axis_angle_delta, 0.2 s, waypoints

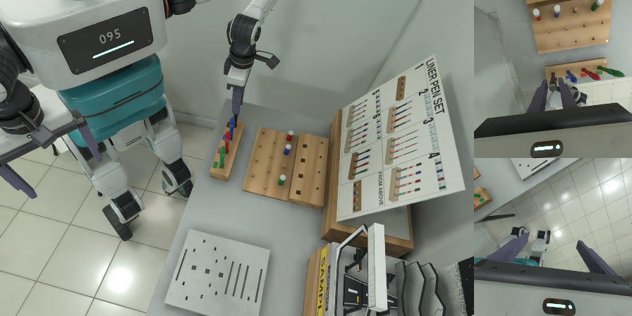R 297 -224 261, 0 0 -100, 0 -100 0, 128. L 289 273 138, 0 0 -100, 58 -82 0, 29. Base. Camera 747 -195 817, -38 41 -83, 66 75 7

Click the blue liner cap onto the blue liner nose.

right position: 0.0 0.0 0.0
left position: 0.0 0.0 0.1; rotation: -0.11 -0.99 -0.12 0.1
base: 0.0 0.0 0.0
